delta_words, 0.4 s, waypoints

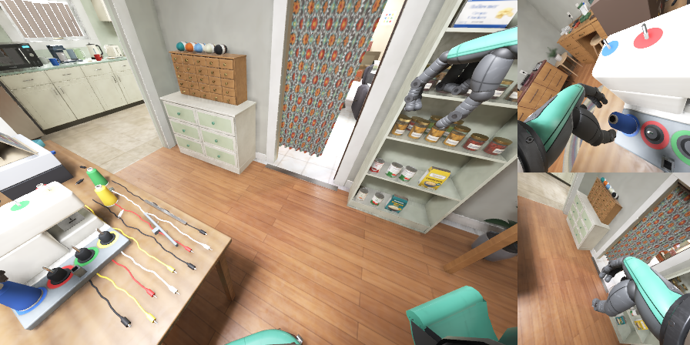R 305 113 303, -3 99 14, -27 -14 95, 44, tips 16 17 125, 24 76 125, 6 76 125, -10 40 66, -21 39 59. L -665 481 143, -1 100 0, 96 1 29, 54, tips 15 -12 124, 24 -81 125, 6 -81 125, -10 -40 66, -21 -39 59. Base. Head -15 38. Camera 658, 1 65 76, 100 -1 0

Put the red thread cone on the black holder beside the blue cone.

R right 0 open 1t500500500i500500500m500500500r500500499l500500500 L right 20 up 93 away 17 cw 5 open 10t500505500i500494500m500494500r500500500l500499500
